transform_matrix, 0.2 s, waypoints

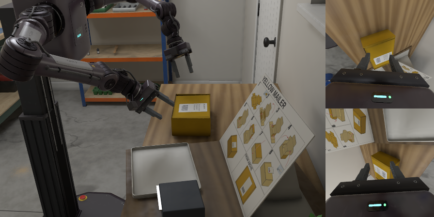R 473 -187 153, 71 28 -65, -67 -2 -74, 60. L 520 135 172, 30 -43 -85, 89 -19 41, 56. Base. Camera 640 -1331 728, -14 89 -44, 99 12 -5
right matrix: 0.216 -0.672 0.709 0.473 -0.961 -0.018 0.276 -0.187 -0.173 -0.741 -0.649 0.153; gripper: 0.060
left matrix: 0.334 0.894 0.299 0.520 0.883 -0.185 -0.431 0.135 -0.330 0.408 -0.851 0.172; gripper: 0.056
base: 0.000 0.000 0.000

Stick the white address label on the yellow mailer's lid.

right matrix: 0.216 -0.672 0.709 0.474 -0.961 -0.018 0.276 -0.187 -0.173 -0.741 -0.649 0.153
left matrix: 0.192 0.931 0.311 0.519 0.906 -0.047 -0.421 0.155 -0.377 0.362 -0.852 0.175; gripper: 0.060
